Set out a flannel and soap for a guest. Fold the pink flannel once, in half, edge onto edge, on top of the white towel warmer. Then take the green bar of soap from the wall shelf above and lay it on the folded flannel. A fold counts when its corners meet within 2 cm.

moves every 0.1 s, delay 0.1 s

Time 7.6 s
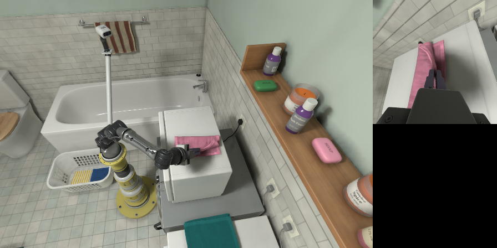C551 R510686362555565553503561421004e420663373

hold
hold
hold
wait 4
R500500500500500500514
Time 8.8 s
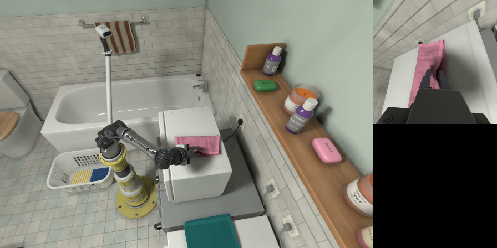C551 R510686362555565553504561421018e420663373

R496491497
R494485494500500499503
R493483493
R494485494
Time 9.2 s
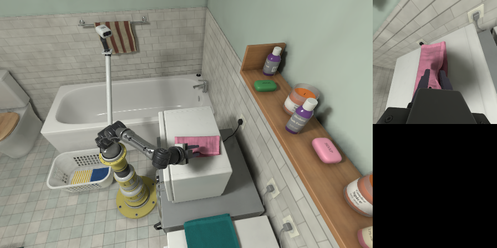C551 R509682360555564553504561421024e420663372

R497492496
hold
hold
R506500501494502499497
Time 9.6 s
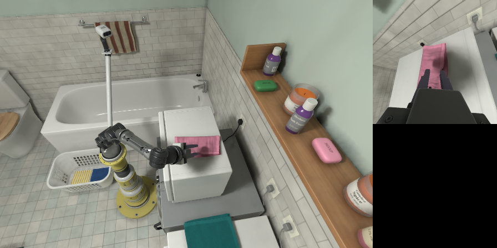C551 R507679359555564553504561421024e421664370

R513501501489505498500
R517501502485507498497
R518502501484507498500
R519501501483507498497
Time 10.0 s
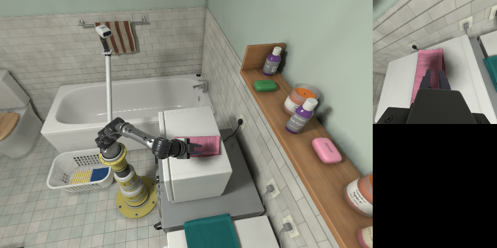C551 R513679359560571537499547412018e420661375

R519502501483507498500
R518501501483507497497
R518501501484507497500
R519501501484507498497
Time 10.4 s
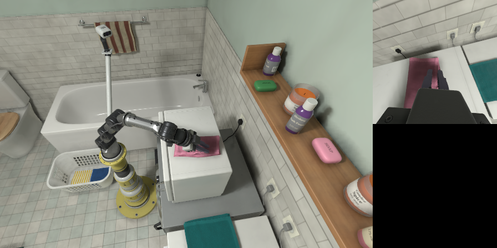C551 R521680360566575512491524403012e419657384

R519502501484507498500
R519505501486506497497
R519511500490504498500
R516514498495502499500
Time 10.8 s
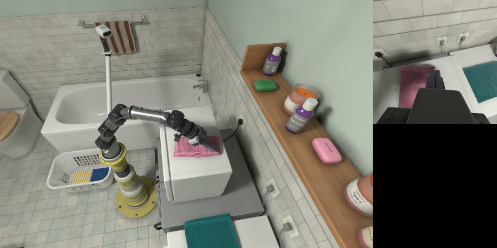C551 R529682360568572490482503402000e421656391

R512514498
R508513498
R505512499
R502507500
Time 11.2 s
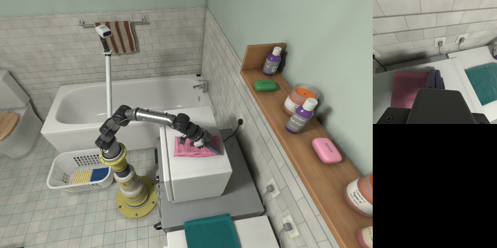C551 R534688359568572487481500402000e424659391

hold
hold
R500500500
R499494500
R498486500
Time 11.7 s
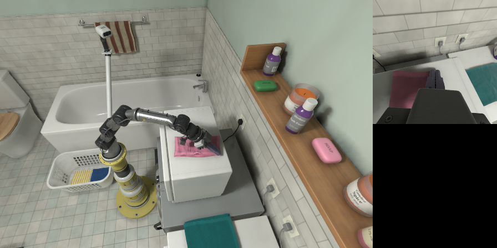C551 R534688359569572487481500402000e424659391

R493479503499500496500
R489477505498500492500
R488478506498500491500
R490485504499500492500
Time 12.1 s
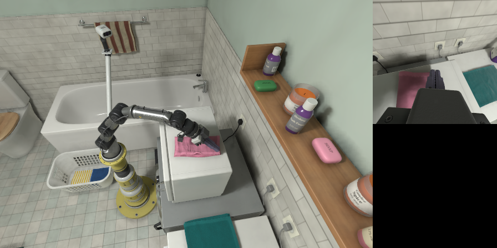C551 R532680361573567486481500402000e419655393

R494491503499500495500
hold
hold
hold
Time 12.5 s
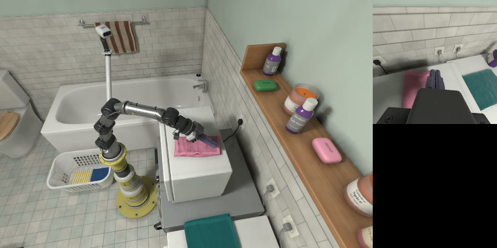C551 R529676362577562485481500402000e413652395

R503493503500500498508
R506485507499500495519
R508475512499500492500
R511466517498501490518
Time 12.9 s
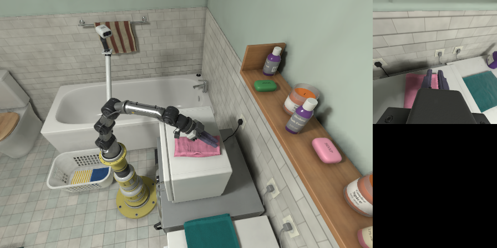C551 R530673363579559485481500402019e413652396

R513459520497501488500
R515456522497500487519
R516454524498499485500
R516454525499499485509
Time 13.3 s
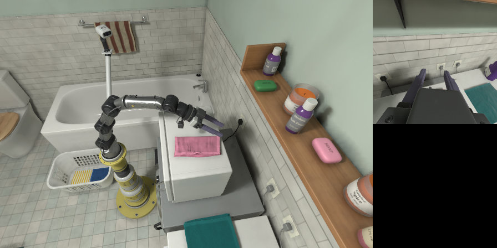C551 R536656372588544482481500402051e413651399

R516455526500498485500
R516457528501496485509
R515457529501495485500
R516458528501495485505
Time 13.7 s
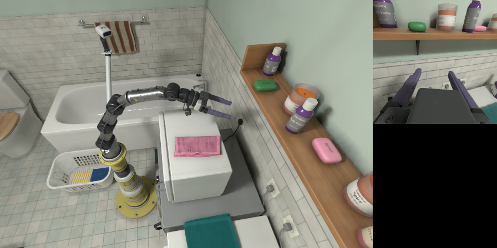C551 R543637383596523485484503401069e417652403

R517464523501496486500
R517471517501497487500
R516481510500498489500
R513490503499499491500
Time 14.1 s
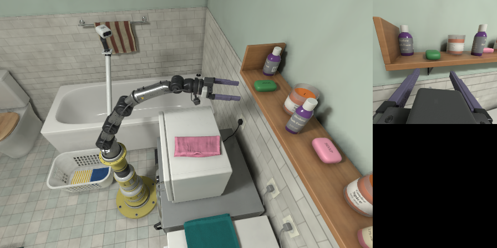C551 R550621393600503491491508401074e425657404

R508496500
R503499499500500498500
hold
hold
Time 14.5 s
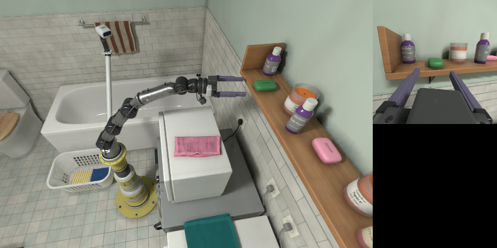C551 R553618394600495492492508401074e429659404

R508497499500500495500
R516495499499499490500
R519496499499499488500
R517493498499499487500
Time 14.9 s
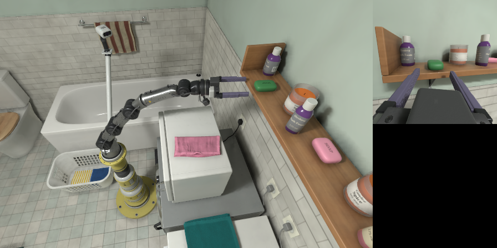C551 R557618394599488493494508401074e432662404

R516495498499499488500
R514497498500500489500
R512496499500500490500
R511497500499500492500
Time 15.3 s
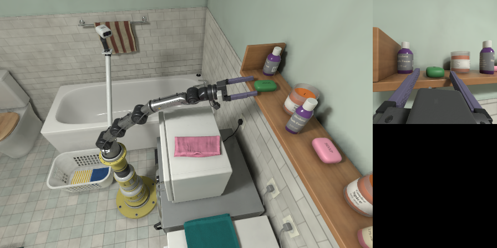C551 R564615393595470494496508400074e441670403

R506498500499500495500
hold
hold
hold
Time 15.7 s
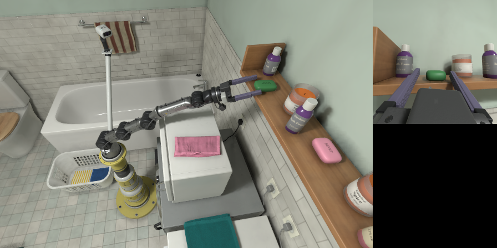C551 R566614393593463495497507400074e449679402

R501502499500501500497
hold
hold
R501502500500500500497
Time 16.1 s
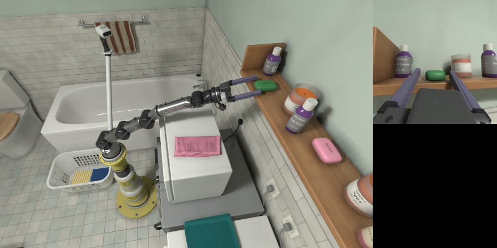C551 R566614393592462494496508400071e447678402

hold
R501502500499500501497
hold
R501501500500500500497
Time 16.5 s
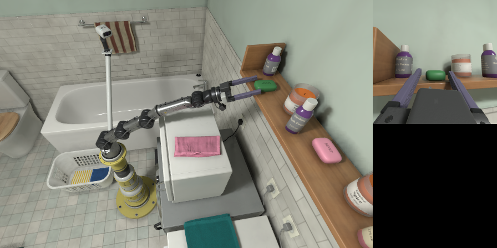C551 R566614393592462494496508400066e447677402

R501501500500500500500
R501501500499500500497
hold
R501502499500500500497
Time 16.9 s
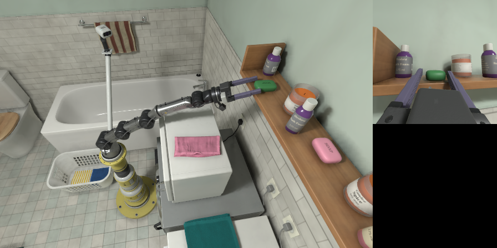C551 R566614393592462494497508400060e448678402

hold
R501502500500500501497
hold
R501501500499500500497
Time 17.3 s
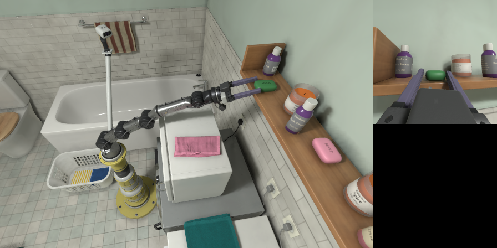C551 R566614393592462494497508400055e447678402

hold
R501501500500500500497
hold
R501501500499501500497
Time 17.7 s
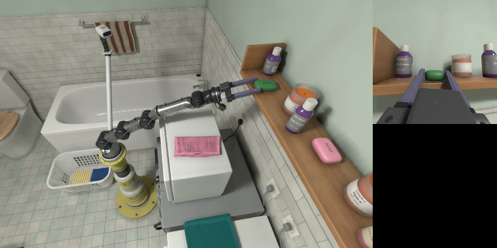C551 R566614393592462494497508400049e448678402

hold
R501502499500500500497
R501502499500500501500
R498501500499500503500
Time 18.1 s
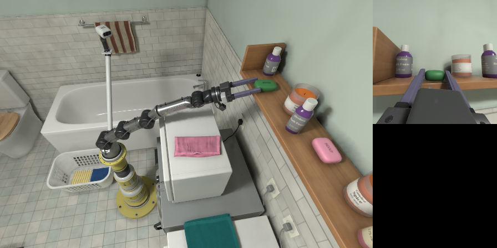C551 R566614393592462494497508400048e448678402

R494501500499500505500
R491501501499501505500
R491501501499501506500
R491501501499500506497
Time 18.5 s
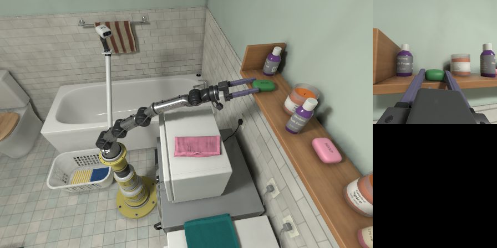C551 R564614393594467494496507400048e442672403

R491501500499500506500
R491500501499500506500
R492500501500500505500
R495501500500500503500
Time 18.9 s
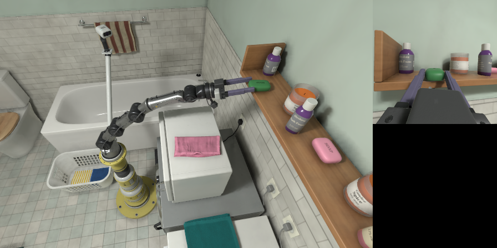C551 R560614393597475494495505400048e436666403

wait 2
R500500500
hold
R500500500500500501518
hold
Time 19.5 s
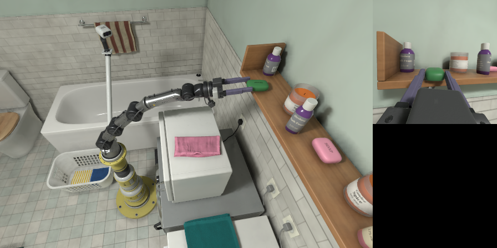C551 R559614393597478494495505400048e435664403

hold
hold
R500499500
R504501500
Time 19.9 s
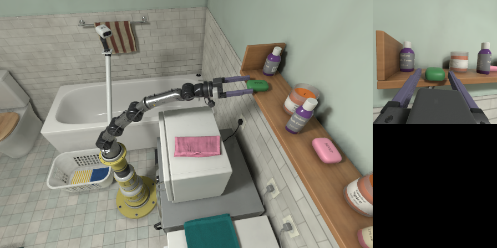C551 R559614393597479494495505400066e435664403

R509504500
R511505500
R510504499
R506502499
